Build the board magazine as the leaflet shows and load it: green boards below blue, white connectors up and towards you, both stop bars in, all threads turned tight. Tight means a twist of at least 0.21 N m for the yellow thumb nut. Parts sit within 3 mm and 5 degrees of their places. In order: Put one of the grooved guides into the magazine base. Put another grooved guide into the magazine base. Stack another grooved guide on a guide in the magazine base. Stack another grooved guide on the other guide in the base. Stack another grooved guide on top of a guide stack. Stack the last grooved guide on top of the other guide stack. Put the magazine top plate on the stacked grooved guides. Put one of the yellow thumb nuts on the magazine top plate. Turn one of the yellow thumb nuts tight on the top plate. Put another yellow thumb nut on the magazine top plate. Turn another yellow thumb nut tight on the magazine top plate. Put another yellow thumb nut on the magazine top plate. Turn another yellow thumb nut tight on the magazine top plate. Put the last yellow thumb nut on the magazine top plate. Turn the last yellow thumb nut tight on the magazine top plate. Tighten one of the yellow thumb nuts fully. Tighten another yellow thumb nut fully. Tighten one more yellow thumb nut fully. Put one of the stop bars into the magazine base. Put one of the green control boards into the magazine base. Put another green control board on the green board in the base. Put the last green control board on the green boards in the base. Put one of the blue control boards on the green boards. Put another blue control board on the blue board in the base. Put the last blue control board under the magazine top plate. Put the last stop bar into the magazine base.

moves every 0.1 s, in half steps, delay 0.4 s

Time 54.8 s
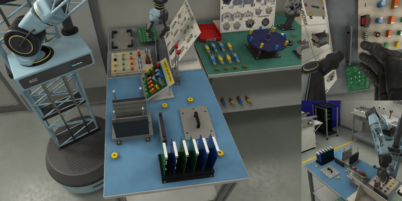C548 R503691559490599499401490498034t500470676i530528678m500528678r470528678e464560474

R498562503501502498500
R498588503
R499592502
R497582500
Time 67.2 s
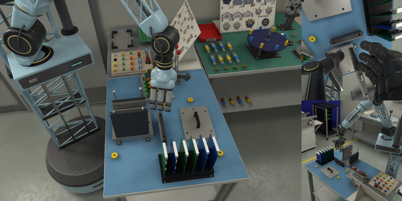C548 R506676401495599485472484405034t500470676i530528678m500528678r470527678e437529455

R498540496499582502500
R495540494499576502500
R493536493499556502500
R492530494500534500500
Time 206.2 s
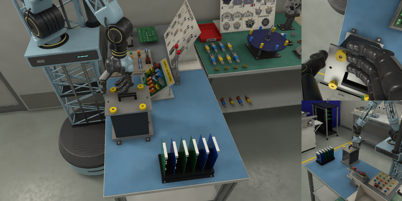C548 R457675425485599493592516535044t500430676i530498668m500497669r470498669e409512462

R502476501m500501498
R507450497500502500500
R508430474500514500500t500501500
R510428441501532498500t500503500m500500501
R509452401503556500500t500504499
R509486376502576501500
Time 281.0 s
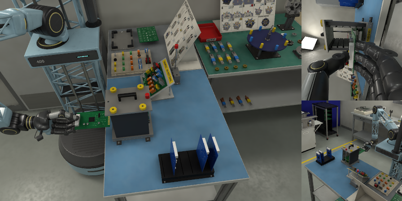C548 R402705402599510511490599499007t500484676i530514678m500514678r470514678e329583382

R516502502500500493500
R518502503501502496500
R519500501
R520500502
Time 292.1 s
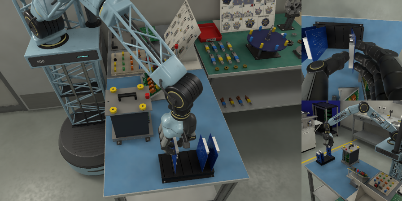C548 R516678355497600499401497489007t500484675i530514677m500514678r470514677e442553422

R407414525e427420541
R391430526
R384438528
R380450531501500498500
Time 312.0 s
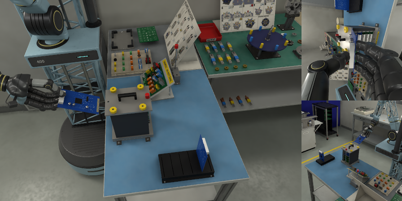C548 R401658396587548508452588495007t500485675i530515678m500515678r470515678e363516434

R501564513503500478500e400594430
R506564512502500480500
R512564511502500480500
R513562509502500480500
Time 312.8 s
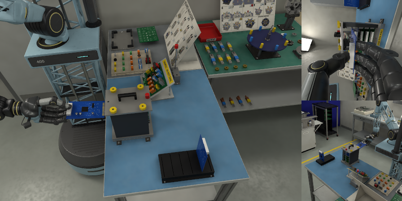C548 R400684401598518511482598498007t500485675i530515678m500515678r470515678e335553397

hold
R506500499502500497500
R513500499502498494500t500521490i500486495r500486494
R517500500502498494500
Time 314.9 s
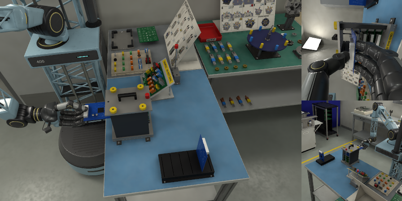C548 R418690404599507511493600500007t500485675i530515678m500515678r470515677e336571385

R535498505
R513500502
R500500500
hold
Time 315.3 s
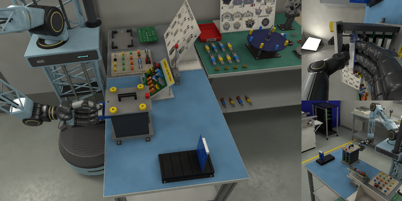C548 R434690405599506511494600500007t500485675i530515678m500515678r470515677e344573382

Rt500516493i500489496m500490496r500490496
Rt500505498i500496499m500496499r500496499
Rt500499500i500501500m500501500r500501500
hold
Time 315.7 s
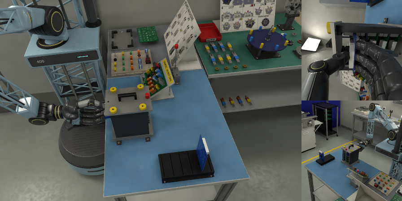C548 R438690406599506511494600500007t500485675i530515678m500515678r470515677e347574381

Ri500501500m500501500r500501500
Rt500500499i500501500m500501500r500501500
Rt500497500i500503500m500503500r500503500
Rt500494500i500506500m500505500r500505500
Rt500494501r500505500
Rt500496500i500502500r500503500
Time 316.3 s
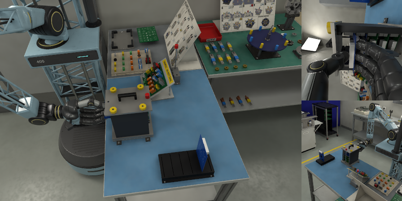C548 R438690406599506511494600500011t500483676i530517678m500517678r470517678e347574381

R496500499r500501500
R480500498r500499500
R463502496e485498504
R463518496e485514497
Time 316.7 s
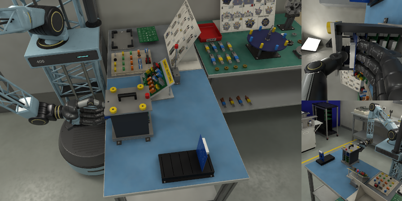C548 R438690406599506511494600500020t500478676i530522678m500522678r470522678e347574381

R477532498m500499500
R497534500500500500500
R513524502
R527512504
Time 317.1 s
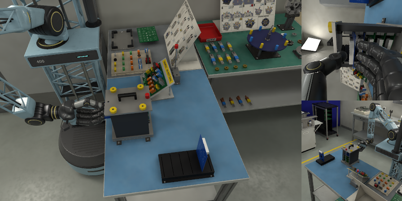C548 R433691405599507511493600500022t500477676i530522678m500522678r470522678e345573382

R531504505499500502500
R529500504
R527498504
R523500502
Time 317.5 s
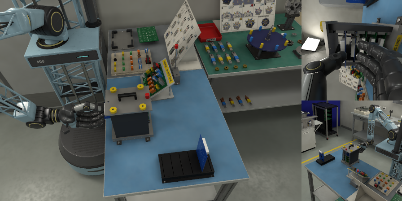C548 R434697406599506511494600500021t500477676i530522678m500521678r470522678e343579380

R516500502
R509500501
hold
hold
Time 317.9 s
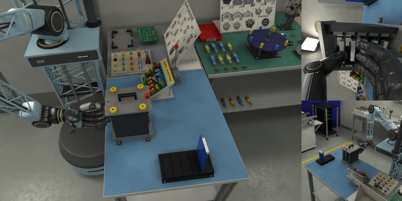C548 R439697406599507511493600499021t500477676i530522678m500521678r470522678e347580378

hold
R475498497t500503500i500497500m500497500r500497500
R448496490t500504499i500497499m500497499r500498499e476484510
R434484465499500509500t500511496i500493498m500494498r500495498e483444527
R443472438498500520500t500500501i500499500m500499500r500499500e499404546
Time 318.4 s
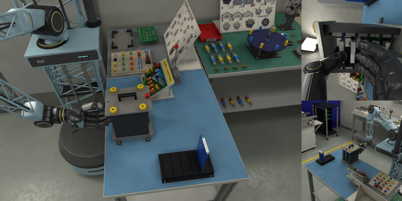C548 R441697406599507511493600499021t500477676i530522678m500521678r470522678e348581378

R474462418498500528500t500501500i500499500m500499500e514382559
R501458412495500531500t500505499i500497500m500497500r500497500
R530456409496500534500t500498501i500501501m500501501r500500501
R556456410496500537500
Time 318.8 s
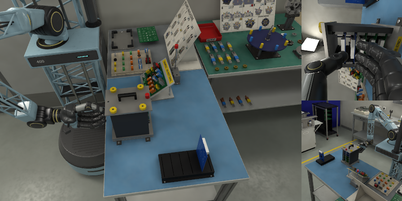C548 R433696403599509510491600499014t500481675i530518678m500518677r470519677e345576381

R582458416495500538500
R597462424494500540500i500501500
R608468437494502540500
R610472448495502538500
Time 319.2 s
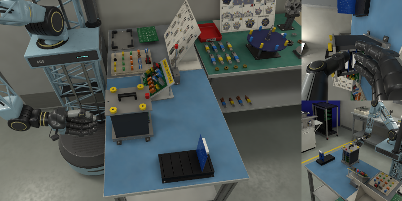C548 R431688386595530510470595497009t500484674i530516678m500516677r470517677e352553393

R609476457496502537500
R606480465495502535500e577474540
R603484472494502533500e555486526
R596486475495502531500e549496517
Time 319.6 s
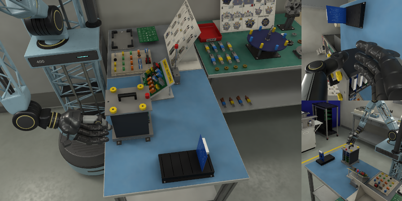C548 R449681370583554510446584494015t500480676i530518678m500518678r470518678e373537405

R592486477495500528500e557502516
R594486481495500528500e569506517
R595490484496500529500e581510518
R596490485495502531500e589516519
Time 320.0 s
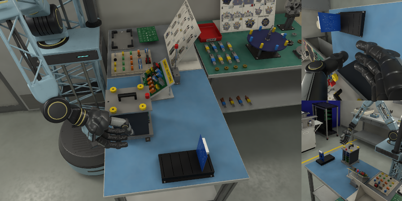C548 R471677363568573508428569493015t500480676i530518678m500518678r470518678e388532413

R599492489495502531500e594524520
R605492491495502531500e596534516
R606492492495500531500e596546509
R609494494496500534500e595556501
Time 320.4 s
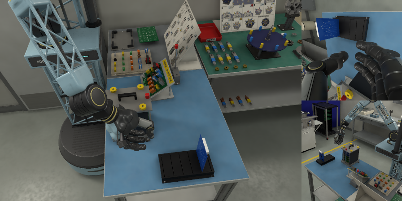C548 R490674358552585507415553491015t500480676i530518678m500518678r470518678e402533416

R608494496496500534500e602568501
R606496499494500533500e608576510
R596498502496500529500
R591498506496500527500
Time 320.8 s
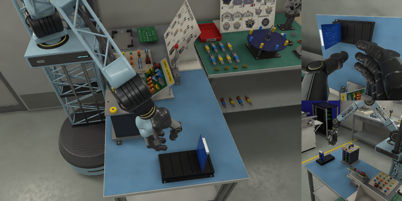C548 R510673356533594504406533490015t500480676i530518678m500518678r470518678e420540419

R579496507495502524500
R568498511497500522500
R542500510498500513500
hold
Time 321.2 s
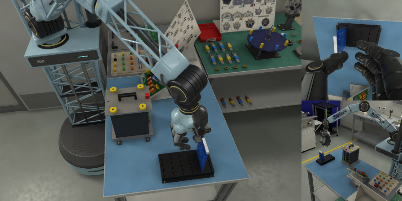C548 R531671355511599502401511489015t500480676i530518678m500518678r470518678e441555420

R497500500
hold
hold
R502522504
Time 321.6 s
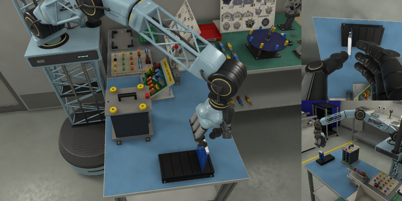C548 R545671357496600500401496490015t500480676i530518678m500518678r470518678e457572423

R501546506
R503566507
R502566504
R499554502
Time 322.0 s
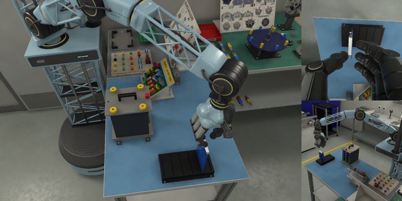C548 R545671357496600500401496490015t500480676i530518678m500518678r470518678e457572423

R497536500
R498524499
R500520500
R500514500
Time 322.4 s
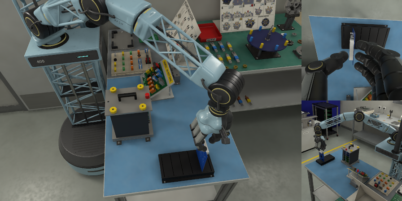C548 R546682358496600500401496490015t500480676i530518678m500518678r470518678e460576423

hold
hold
hold
hold
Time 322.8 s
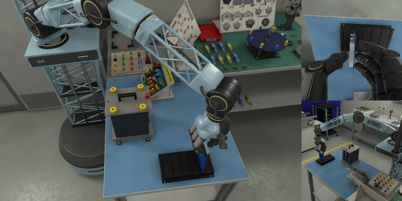C548 R546688358496600500401496490015t500480676i530518678m500518678r470518678e460579422

Rt500502500i500497500m500497500r500497500
Rt500505500i500494500m500494500r500494500
hold
Rt500500501i500494500m500494500r500494500
Rt500506497i500496498m500496498r500496498
Rt500516493i500492496m500492496r500492496
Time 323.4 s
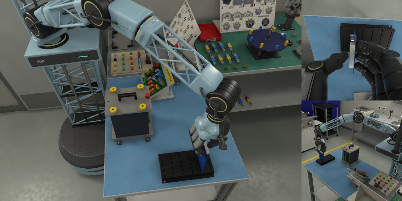C548 R546689358496600500401496490015t500480676i530518678m500518678r470518678e461579422

Rt500525488i500488494m500488494r500488494
Rt500524488
R500492500i500487495m500487495r500487495
R500474500
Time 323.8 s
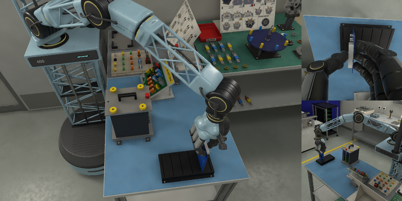C548 R546689358496600500401496490009t500482676i530514679m500514679r470514679e461579422

R500452500
R497436500
R497426500
R500406500
R494392501501500498500
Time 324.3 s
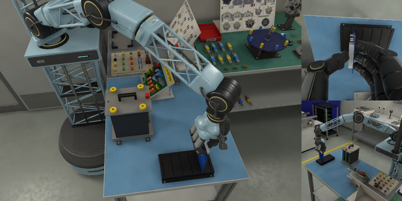C548 R546688358496600500401496490007t500483675i530513678m500514678r470514678e460578422

R478392504503500492500e452428503
R460402504503500485500e425408496
R443422504503500478500e406394497
R433444509503500475500e399394504
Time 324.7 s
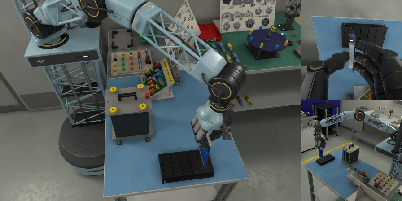C548 R546672358497600499401497490007t500484675i530514678m500514678r470514678e458572424

R425460513503500475500
R415466513504500473500
R402470514505498469500e386410520
R391474516506500467500e391416533
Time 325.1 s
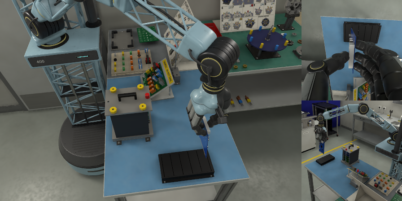C548 R539653358506600501401506490007t500484675i530514678m500514678r470514678e445554425

R385482517507500466500e404426542
R388488516507500466500e414438542
R389496515504500466500e423450536
R392500514506500467500e432462530
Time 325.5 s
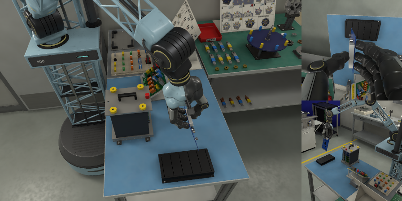C548 R523646361526597502404526489007t500484675i530514678m500514678r470514678e423534428

R394504515505500469500e444472524
R395506517506500467500e455478519
R394508518504498466500e453484508
R390510518504498466500
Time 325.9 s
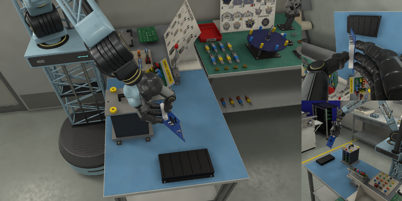C548 R501643365548588505413548491007t500484675i530514678m500514678r470514678e404521437

R387516518505500465500
R385520521507500463500
R378524524506498460500
R373528528506498460500
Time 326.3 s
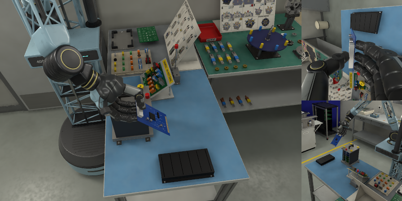C548 R480643369567574507426567492007t500484675i530514678m500514678r470514678e393515441

R372532529507498459500
R375536532506498457500
R376542533506498457500e423574394
R378548534506498460500
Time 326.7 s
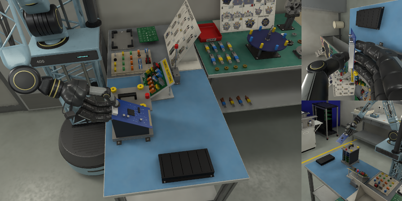C548 R456647373583555508445584494007t500484675i530514678m500514678r470514678e380516435

R381552536505498465500
R388556544504498473500
R394564550503496485500
R409574556
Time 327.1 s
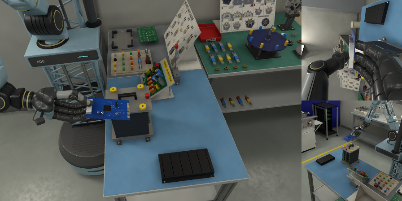C548 R431653380595529509471596496007t500484675i530514678m500514678r470514678e366526418

R431584564
R458584563e459576451
R487570552e478566458
R506548533e494546471
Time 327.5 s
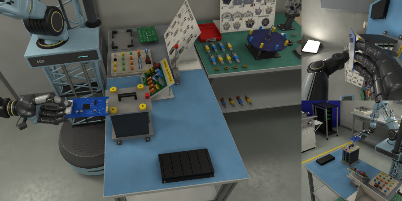C548 R408664388599511509489599498007t500484675i530514678m500514678r470514678e348543402

R510524517
hold
hold
hold
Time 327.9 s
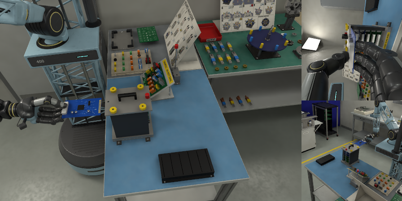C548 R398679400599510510490600499007t500484675i530514678m500514678r470514678e338557393

R513502502501500498500
R525502503502500494500
R531502505502500494500
R527502504501500496500
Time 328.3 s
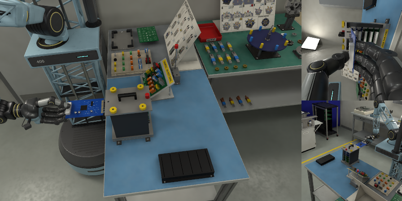C548 R399683402599510511490599499007t500484675i530514678m500514678r470514678e338560391

R524500505
R522500503
R520500502
R518500503
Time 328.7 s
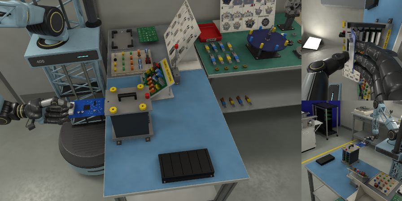C548 R403683402599508511492600500007t500484675i530514678m500514678r470514678e339562390

hold
R504500501
hold
hold
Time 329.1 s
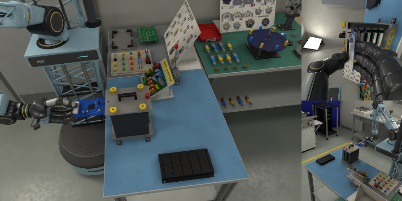C548 R408683403599507511493600500007t500484675i530514678m500514678r470514678e341563389

R503498500
R523498502
R547500506
R565500509e540504489
R570500508
